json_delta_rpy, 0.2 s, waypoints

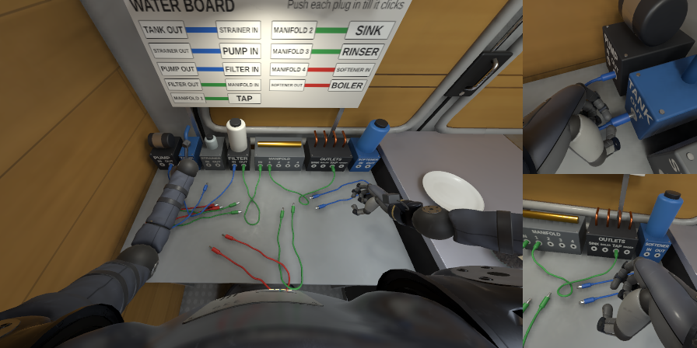R 360 -339 163, 18 46 -87, 93 -36 0, 14, tips 17 26 106, 17 67 107, 6 44 74, -10 40 66, -21 39 60. L 642 284 35, 48 -17 -86, -11 -98 14, 2, tips 17 -33 107, 18 -57 109, 7 -44 72, -10 -40 65, -21 -39 59. Base. Head -6 54. Camera 123 -7 703, 58 -6 -81, -10 -100 0

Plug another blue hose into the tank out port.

{"right": {"position": {"x": 0.1, "y": -0.1, "z": 0.1}, "index": {"index_x": -0.1, "index_y": -0.7, "index_z": 0.2}, "middle": {"middle_x": -0.8, "middle_y": 0.1, "middle_z": 0.2}, "ring": {"ring_x": 0.0, "ring_y": 0.0, "ring_z": 0.1}, "little": {"little_x": 0.4, "little_y": -0.7, "little_z": -0.5}}, "left": {"position": {"x": 0.1, "y": -0.2, "z": 0.1}, "grip": 0.00, "thumb": {"thumb_x": 3.0, "thumb_y": -21.7, "thumb_z": -14.5}, "index": {"index_x": 5.1, "index_y": 20.8, "index_z": -15.6}, "middle": {"middle_x": 0.0, "middle_y": 0.0, "middle_z": -2.9}, "ring": {"ring_x": 0.0, "ring_y": 0.0, "ring_z": -2.9}, "little": {"little_x": 1.0, "little_y": -0.5, "little_z": -2.9}}, "base": {"forward": 0.1, "left": 0.0, "turn_left": 0.0}}
